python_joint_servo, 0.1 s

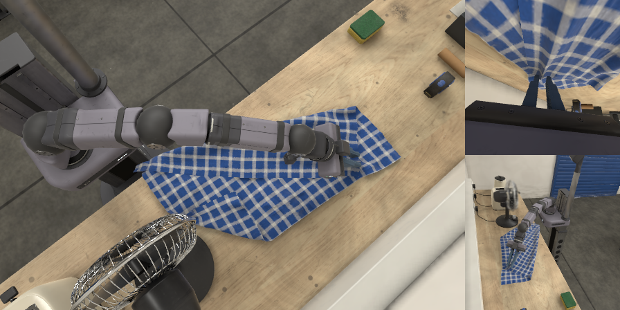R joints -47 66 37 6 33 -8, 575 583 32, 43 55 -72, -79 61 0, 17. Torso joints 755. Camera 536 183 926, -20 16 -97, 63 78 0
arm.servo_j([-0.827, 1.145, 0.649, 0.104, 0.579, -0.146])
arm.gripper.move(0.017)
torso.move(0.755)

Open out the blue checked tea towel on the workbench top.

arm.servo_j([-0.828, 1.149, 0.640, 0.102, 0.584, -0.144])
arm.gripper.move(0.000)
